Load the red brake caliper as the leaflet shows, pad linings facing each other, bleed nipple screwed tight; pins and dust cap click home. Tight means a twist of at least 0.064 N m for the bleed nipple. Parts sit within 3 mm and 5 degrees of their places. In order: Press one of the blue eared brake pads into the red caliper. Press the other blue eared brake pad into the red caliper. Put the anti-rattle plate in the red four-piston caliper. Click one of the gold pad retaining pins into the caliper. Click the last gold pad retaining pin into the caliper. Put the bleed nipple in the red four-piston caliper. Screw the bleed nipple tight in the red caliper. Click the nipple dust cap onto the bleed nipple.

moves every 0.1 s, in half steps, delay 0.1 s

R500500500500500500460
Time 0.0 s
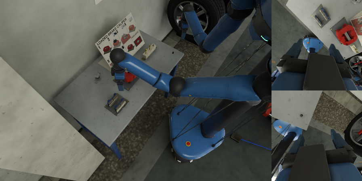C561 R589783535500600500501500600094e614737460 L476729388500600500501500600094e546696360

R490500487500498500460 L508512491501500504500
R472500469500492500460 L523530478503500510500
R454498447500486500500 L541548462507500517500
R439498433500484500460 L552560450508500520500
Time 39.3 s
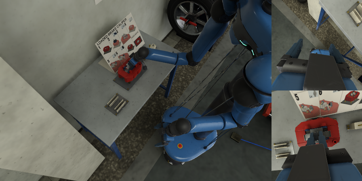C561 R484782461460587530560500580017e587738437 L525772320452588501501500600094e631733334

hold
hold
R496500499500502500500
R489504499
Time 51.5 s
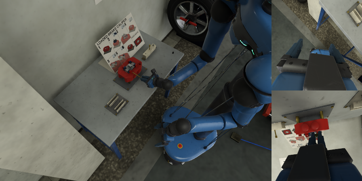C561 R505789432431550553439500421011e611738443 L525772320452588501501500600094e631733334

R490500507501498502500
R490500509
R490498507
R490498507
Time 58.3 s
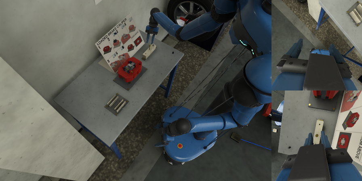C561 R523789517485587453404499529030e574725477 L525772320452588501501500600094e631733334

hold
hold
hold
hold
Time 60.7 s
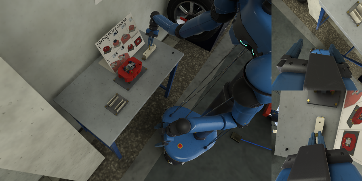C561 R523797517485586452405500530011e572723480 L525772320452588501501500600094e631733334

R499436496502498499500
R498432488504496501500
R496450466514490504500
R492472442523484507500
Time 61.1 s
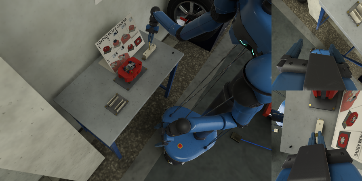C561 R523784517485588454404499529011e574726476 L525772320452588501501500600094e631733334

R493484431530482509500
R493488431530480509500
R493490431530480509500
R494490433530482509500
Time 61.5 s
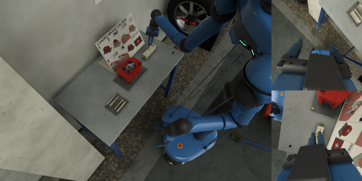C561 R522780503484595472402488515011e581734458 L525772320452588501501500600094e631733334

R494492435530482509500
R496494439530480509500
R496494439531480511500
R496496439529482512500
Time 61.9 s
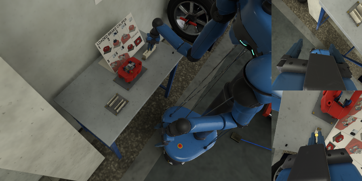C561 R521778489480598492402480496011e591739443 L525772320452588501501500600094e631733334

R498496440530482509500
R499498442530482509500
R497498444530480509500
R496500447530480509500
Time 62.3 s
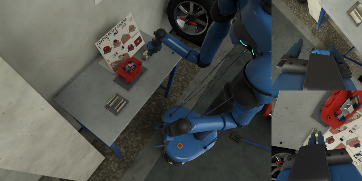C561 R520777476472595511406475477011e605739433 L525772320452588501501500600094e631733334

R496502447531482511500
R497502449529482512500
R497502451530480509500
R497504451530480509500
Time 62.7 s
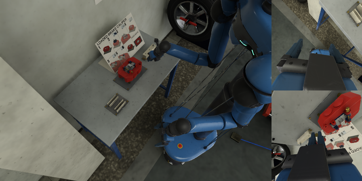C561 R519777464462588528412475458011e619737432 L525772320452588501501500600094e631733334

R496504453530480509500
R495504456530482509500
R495506458530482509500
R496510459530480509500
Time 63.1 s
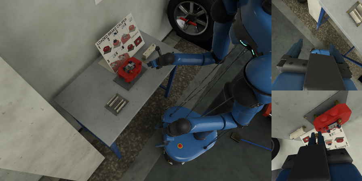C561 R519778453451576542421482441011e627735439 L525772320452588501501500600094e631733334

R496514459530480509500
R495520464530482509500
R497534478528482510500
R500546494526482509500
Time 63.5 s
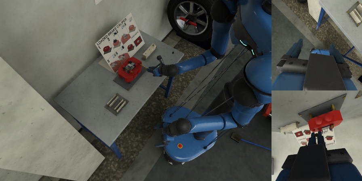C561 R518781445439561550432492427011e626735447 L525772320452588501501500600094e631733334

R494540508519488507500
R486524515511494503500
R487510512
hold
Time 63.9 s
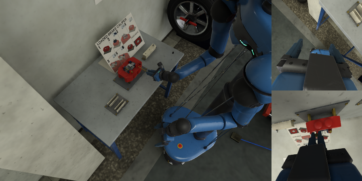C561 R516789446431550553439500421011e625735448 L525772320452588501501500600094e631733334

hold
R502498499
hold
hold
hold
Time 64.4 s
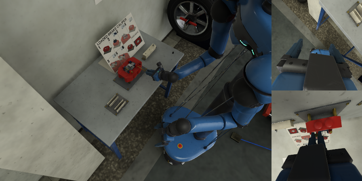C561 R515789446431550553439500420011e625735447 L525772320452588501501500600094e631733334

hold
R495500504501500502500
R492500507
R490498507501498502500
R490498507
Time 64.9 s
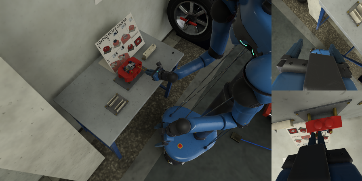C561 R515789447431550553439500421011e624735447 L525772320452588501501500600094e631733334

R490500507
R491500505
R495498504
hold
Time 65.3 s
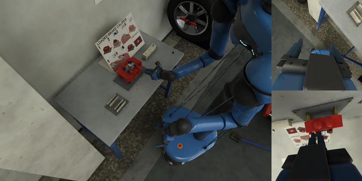C561 R512789448430549552440500420011e624735445 L525772320452588501501500600094e631733334

hold
hold
R488500510
R476500518
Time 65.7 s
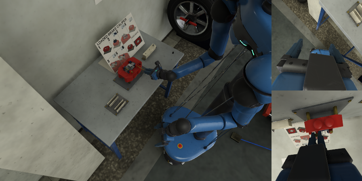C561 R512789449430549552440500420011e624735445 L525772320452588501501500600094e631733334

R471500522
R473500521
R473498521
R472498523
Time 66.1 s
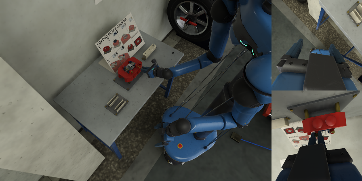C561 R506789453430549552440500420011e621736441 L525772320452588501501500600094e631733334

R473498521
R471498522
R469500522
R469500522
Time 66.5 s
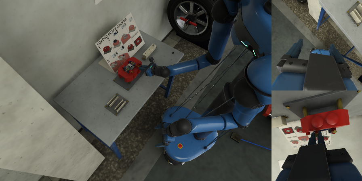C561 R502789456430550552440500420011e618737439 L525772320452588501501500600094e631733334

R471500522
R475500520
R476500518
R476500518
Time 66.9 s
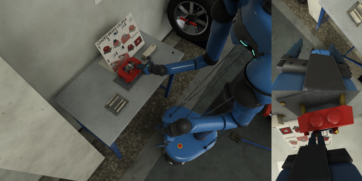C561 R498789460430550552440500420011e615738437 L525772320452588501501500600094e631733334

R479500515
hold
hold
hold
